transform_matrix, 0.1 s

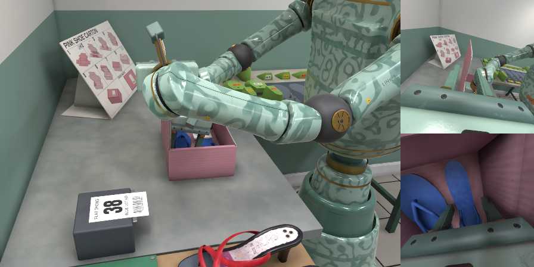R 551 2 27, 21 -1 -98, 98 -2 21, 63. L 616 133 323, -3 -99 -10, -100 3 2, 36. Base. Camera 681 825 534, -19 -86 -47, -98 20 3
right matrix: 0.022 0.978 0.207 0.551 1.000 -0.021 -0.010 0.002 -0.006 0.207 -0.978 0.027; gripper: 0.063
left matrix: 0.013 -0.999 -0.031 0.616 -0.105 0.029 -0.994 0.133 0.994 0.016 -0.104 0.323; gripper: 0.036
base: 0.000 0.000 0.000

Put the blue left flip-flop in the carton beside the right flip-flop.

right matrix: 0.023 0.978 0.206 0.551 1.000 -0.021 -0.012 0.002 -0.007 0.206 -0.978 0.028
left matrix: 0.013 -0.999 -0.031 0.616 -0.105 0.029 -0.994 0.133 0.994 0.016 -0.105 0.322
